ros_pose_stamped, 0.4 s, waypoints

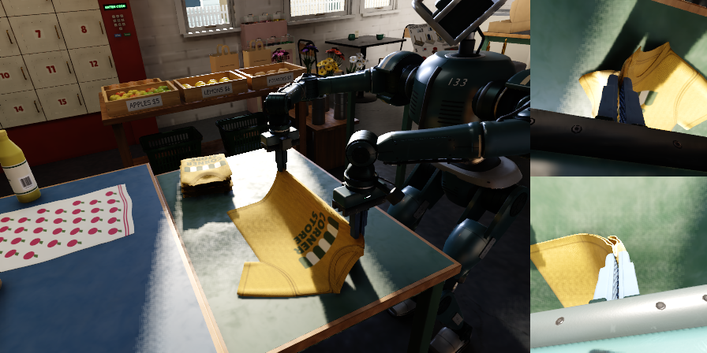R 524 -202 118, 0 0 -100, -100 0 0, 4. L 530 184 117, 0 0 -100, 100 0 0, 5. Base. Camera 966 688 618, -35 -81 -47, -90 43 -7
right_pose: {position: {x: 0.5236, y: -0.2017, z: 0.1178}, orientation: {x: 0.706, y: -0.708, z: -0.001, w: 0.001}}
right_gripper: {position: 0.0035}
left_pose: {position: {x: 0.5304, y: 0.1837, z: 0.1168}, orientation: {x: -0.708, y: -0.706, z: 0.001, w: 0.001}}
left_gripper: {position: 0.0050}
base: {forward: 0.0000, left: 0.0000, turn_left: 0.000}

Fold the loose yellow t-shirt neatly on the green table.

right_pose: {position: {x: 0.5422, y: -0.2015, z: 0.1522}, orientation: {x: 0.706, y: -0.708, z: -0.001, w: 0.001}}
right_gripper: {position: 0.0004}
left_pose: {position: {x: 0.5482, y: 0.1839, z: 0.1501}, orientation: {x: -0.708, y: -0.706, z: 0.000, w: 0.001}}
left_gripper: {position: 0.0065}
base: {forward: -0.0001, left: 0.0001, turn_left: 0.000}
